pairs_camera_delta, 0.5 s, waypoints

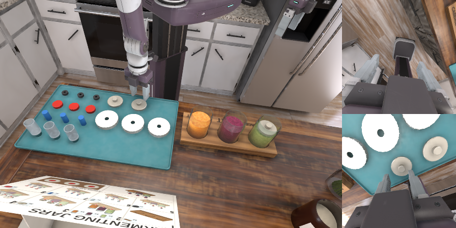R -126 -80 793, -7 65 76, -90 -37 24, 46. L 465 -342 782, -8 64 76, -77 45 -45, 94. Base. Camera 641, 8 -64 -76

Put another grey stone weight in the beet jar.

R: position x=-10 y=+9 z=+14 rotation rx=-0.3 ry=+0.6 rz=+1.2 | L: position x=+0 y=+0 z=+0 | base forward=+0 left=+0 turn_left=+0.0
